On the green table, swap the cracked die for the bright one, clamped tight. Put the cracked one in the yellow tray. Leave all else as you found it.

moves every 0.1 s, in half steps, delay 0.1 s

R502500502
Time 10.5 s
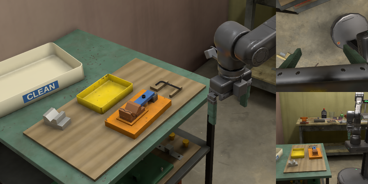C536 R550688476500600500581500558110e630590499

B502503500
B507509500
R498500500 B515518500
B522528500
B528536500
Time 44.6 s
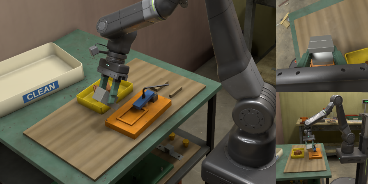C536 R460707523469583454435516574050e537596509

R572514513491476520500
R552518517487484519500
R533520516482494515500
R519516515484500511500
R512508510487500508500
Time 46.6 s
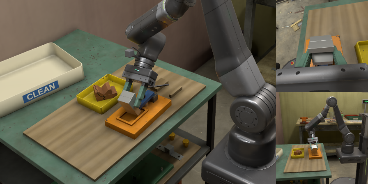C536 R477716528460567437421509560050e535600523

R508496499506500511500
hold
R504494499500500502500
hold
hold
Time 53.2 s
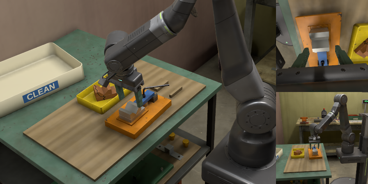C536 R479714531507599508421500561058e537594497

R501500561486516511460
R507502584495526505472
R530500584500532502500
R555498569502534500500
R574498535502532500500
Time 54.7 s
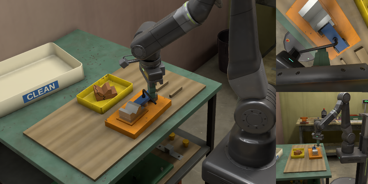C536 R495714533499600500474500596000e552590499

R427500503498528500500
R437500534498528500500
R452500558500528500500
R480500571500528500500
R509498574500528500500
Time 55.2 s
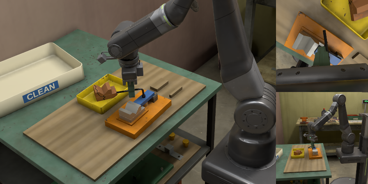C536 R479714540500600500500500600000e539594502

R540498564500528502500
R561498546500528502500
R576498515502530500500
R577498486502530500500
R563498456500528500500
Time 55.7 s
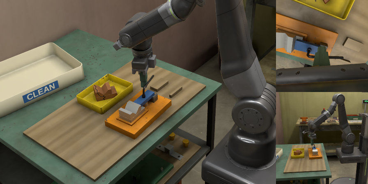C536 R493714552500600500528500596000e543594507

R543498435500528500500
R510500423500530500500
R480500424500530500500
R451500442500530498500
R429500466500530500500
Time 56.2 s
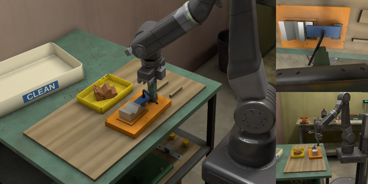C536 R496714534499600501553500585000e552590499

R421500502498530500500
R429500533498530500500
R450500562500530500500
R474500578500530502500
R503498585500528502500
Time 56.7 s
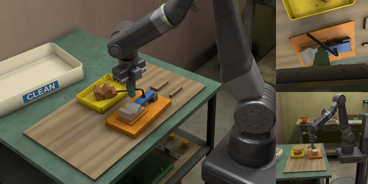C536 R479714541500600501575500566000e539594502

R527498580500526500500
R552498564500524500500
R571498544500522500500
R581498520502520502500
R581500497502518500500
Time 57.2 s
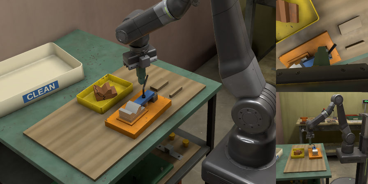C536 R491714558500600500588500547000e540595510

R573498474500514500500
R562498460500508500500
R548498449
R534500441
R521500437
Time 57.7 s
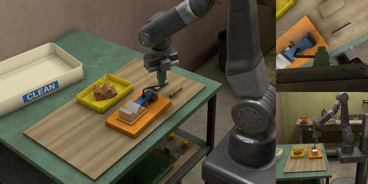C536 R507714549499600501592501539000e553591504

R511500437500502498500
R501500441
R492500445
R485500450
R478500455
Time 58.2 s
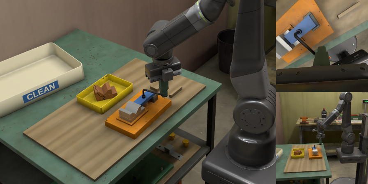C536 R507714535499600502593500538000e559589497

R474500460
R473500466
R472500471
R473500474
R476500478
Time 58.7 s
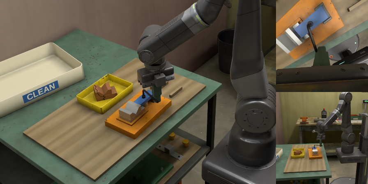C536 R501714529500600502593499538000e557589496

R480500481
hold
hold
hold
R498498490
R508496497
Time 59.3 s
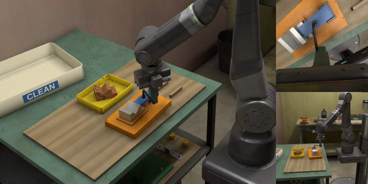C536 R499714528501600502593499538000e555590496

R517490505500498498500
R525482514501498494500
R517470517507498484500
R501460516511498474522
R487470508514496467500
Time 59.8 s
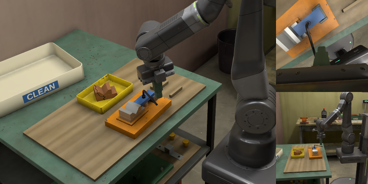C536 R503709530509599505592490539000e558589495

R480486502516496467500
R477496498516498467500
R477498498516498467500
R477498498516496467500
R477496498516496467500
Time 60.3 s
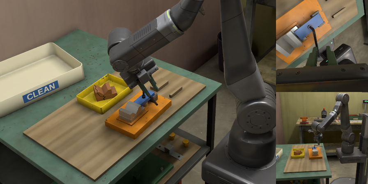C536 R497706531539590520582456537022e542593495

R477496498516498467500
R477496498514498467500
R481498497514498467500
R488502500516498467500
R499510504515496469500
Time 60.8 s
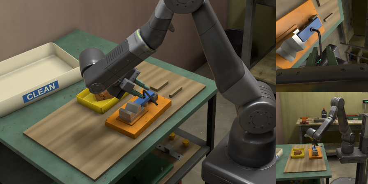C536 R491705530564569533563428530022e521602493

R510516508513496471500
R514516508512498477500
R513514506507500484500
R509506504502500491500
hold
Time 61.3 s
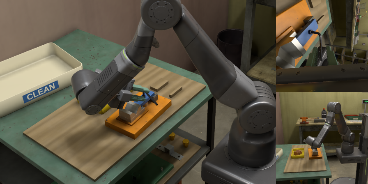C536 R492709532577550540545413523022e507611492

hold
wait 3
R504500501
hold
hold
hold
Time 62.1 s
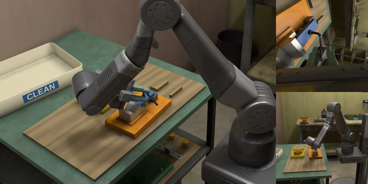C536 R493709532577550540544413523022e506611492

hold
R506502501
R509504502
R513506506500502500500
R516508507500504500500
R514508508500504502500
R509504504
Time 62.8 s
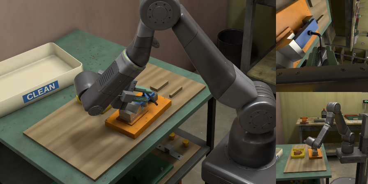C536 R495711533577550539544413523022e506611493

R507500503500502500500
R504500501
hold
R502498500500500500478
hold
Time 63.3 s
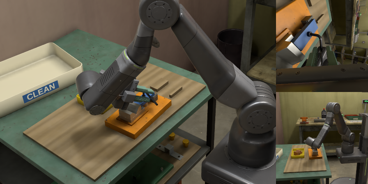C536 R496712534578550538545413522022e506612494

hold
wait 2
R504500501
hold
hold
R504498501
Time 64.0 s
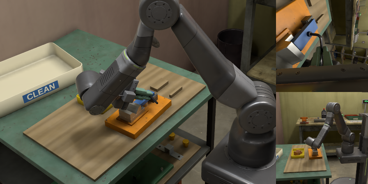C536 R496711534578550538545413522006e506612494

R502492502
R502480502500500502500
R505470503497498505500
R508470513490496514500
R513476524482494524500
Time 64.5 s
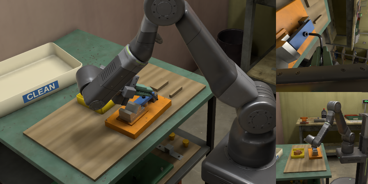C536 R496707534576553538547415524006e509609494

R516482530479492528500
R518488533477492531500
R519496535477492531500
R519502535477494531500
R517506536479494530500
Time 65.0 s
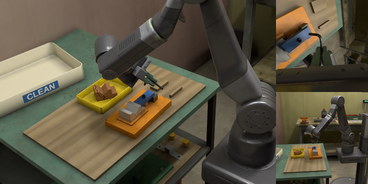C536 R500704543556578528565438543006e528598499

R517508538479492530500
R519510535479492528500
R519512535477492529500
R517514536477492531500
R517516536479492530500
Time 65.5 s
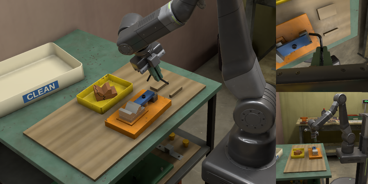C536 R504707553530595513575469559006e543593503

R517518536479492528500
R517518536477492529500
R517520536477494531500
R516522534479494530500
R516524534479492528500
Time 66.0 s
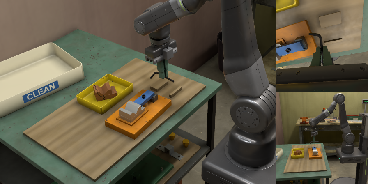C536 R509713563502600493575504566006e549593510

R516528532477492529500
R516530532477492529500
R516532530479492530500
R513536524479492528500
R511540518480492526500
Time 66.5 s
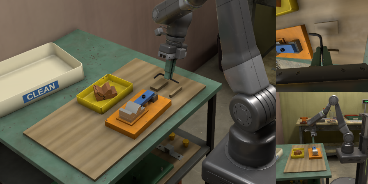C536 R513721571476593471564537567006e548597527

R506536511487496519500
R503528504494498509500
R502514500
R502504498
hold
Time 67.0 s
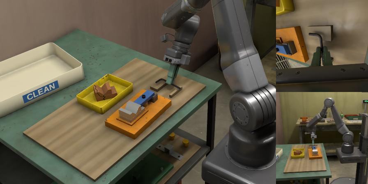C536 R514729574467586462557550565006e547604541

hold
hold
hold
R500498498
R499498496
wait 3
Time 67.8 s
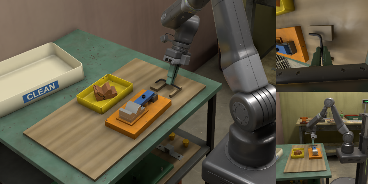C536 R514729574467587463557550565006e547603540

R500502500500498498500
R500506500499496494500
R502508500497494492500
R502508500497494492500
R502504500499498494500
hold
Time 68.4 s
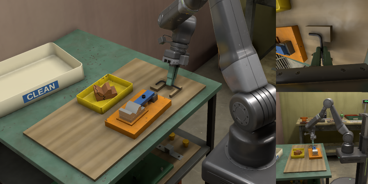C536 R514731574473587460557548567006e545605542

hold
hold
R500498498500500500510
hold
hold
hold
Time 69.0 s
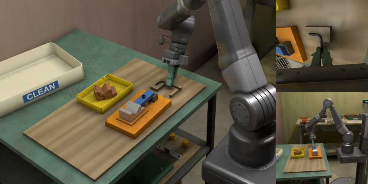C536 R514731574474588460558548566006e544605542

R502498500
R502492502
R505480505500500500540
R510456510500500500540
R513434514500500500524
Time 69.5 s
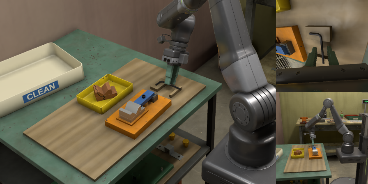C536 R514729575474588460558548566036e545605542

R511414516
R511406514
R510424510
R505450505
R502474502
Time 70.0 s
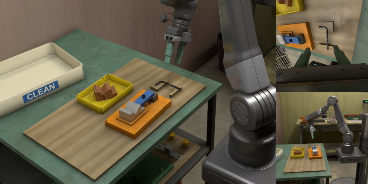C536 R517708579474588460558548567060e552598532

hold
hold
hold
hold
hold
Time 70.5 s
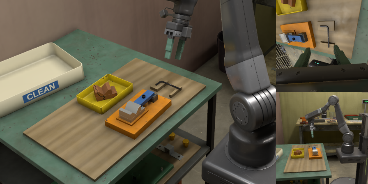C536 R517705580474588459558548566060e553598531

hold
hold
hold
hold
hold
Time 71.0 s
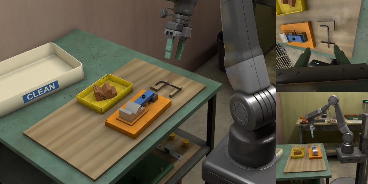C536 R517705580474588459558548566060e553598531

done
